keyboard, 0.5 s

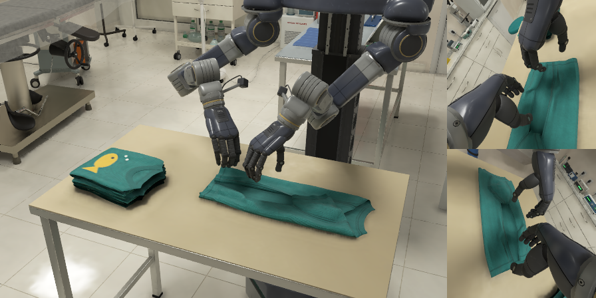R 2 641 1168, -2 100 5, 41 5 -91, 55, tips 15 12 124, 21 82 125, 4 82 125, -13 82 122, -27 84 109. L 101 631 1072, 6 100 2, 95 -6 30, 54, tips 16 -13 125, 21 -81 125, 4 -82 125, -12 -82 122, -28 -84 110. Base. Camera 729, -1 47 88, 100 1 0

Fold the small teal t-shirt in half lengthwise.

R> d8 f3 w20 k1 q18 l1 x2 thumb 0 2 0 index 0 -1 0 middle 0 -2 0 ring 0 -1 0 little 0 -1 0 L> a64 f4 w14 e18 j2 x1 thumb -1 5 0 index 0 -1 0 ring 0 1 0 little 0 2 0
